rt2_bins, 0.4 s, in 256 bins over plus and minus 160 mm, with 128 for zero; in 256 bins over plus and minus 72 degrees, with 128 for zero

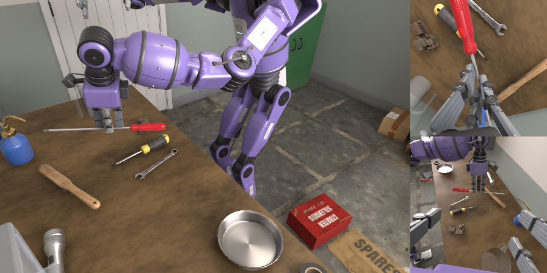R 563 -83 401, 35 69 -63, 88 -48 -4, 128. L 694 183 164, 0 -25 -97, 43 88 -23, 5. Camera 844 865 612, -46 -65 -60, -82 57 0

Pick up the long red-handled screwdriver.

0 128 128 128 128 128 128 0 114 101 137 124 145 161 255
